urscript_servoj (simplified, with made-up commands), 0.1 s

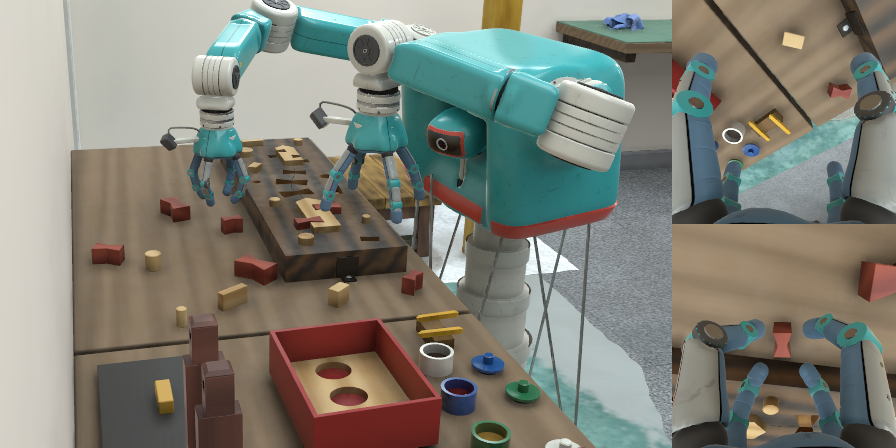R joints 105 34 -93 75 -72 78 11, 538 -103 74, -1 0 -100, -68 -73 1, 46, tips 0 -30 123, 30 0 123, 0 30 123, -30 0 123. L joints 84 76 -55 114 -74 101 -31, 418 282 183, 0 0 -100, 0 -100 0, 126, tips 0 73 123, 73 0 123, 0 -73 123, -73 0 123. Torso joints 317. Base. Camera 938 1355 599, -37 -86 -36, -92 39 3
right: servoj([1.8239, 0.6021, -1.6263, 1.3017, -1.2599, 1.3700, 0.1864])
right: rq_move(162)
right: set_thumb([0.000, -0.030, 0.123])
right: set_index([0.030, 0.000, 0.123])
right: set_middle([0.000, 0.030, 0.123])
right: set_ring([-0.030, 0.000, 0.123])
left: servoj([1.4645, 1.3303, -0.9517, 1.9825, -1.2968, 1.7623, -0.5438])
left: rq_move(0)
left: set_thumb([0.000, 0.073, 0.123])
left: set_index([0.073, 0.000, 0.123])
left: set_middle([0.000, -0.073, 0.123])
left: set_ring([-0.073, 0.000, 0.123])
set_torso([0.317])
set_base([0.000, 0.000, 0.0000])

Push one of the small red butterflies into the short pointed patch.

right: servoj([1.8176, 0.5995, -1.6295, 1.3005, -1.2659, 1.3628, 0.1880])
